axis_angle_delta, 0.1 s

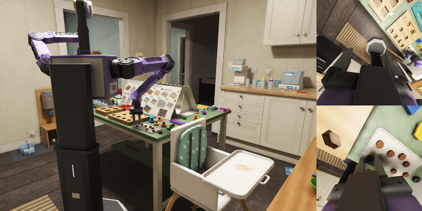R 337 -213 34, 0 0 -100, 18 -98 0, 30. L 475 252 461, 0 0 -100, 0 -100 0, 94. Base. Camera -1061 -642 504, 96 18 -22, 18 -98 0

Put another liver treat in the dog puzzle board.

right position: 0.0 0.0 -1.3; rotation: 0.54 -0.83 0.11 0.2
